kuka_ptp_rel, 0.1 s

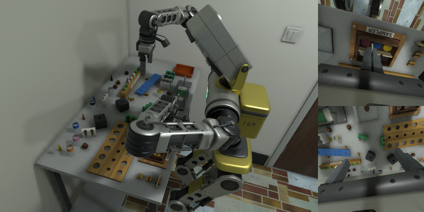R joints 133 25 -102 90 -52 97 -116, 395 -79 313, 0 0 -100, 0 100 0, 110. L joints 110 37 -111 140 -86 72 -85, 260 112 72, 0 0 -100, 8 100 0, 2. Torso joints 385. Base. Camera 179 792 833, 13 -76 -64, -97 -22 6

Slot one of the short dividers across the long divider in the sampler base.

L: PTP_REL {A1 -0.36, A2 0.04, A3 -0.34, A4 -0.04, A5 -0.61, A6 -0.14, A7 0.02}
L: GRIP(0.0)
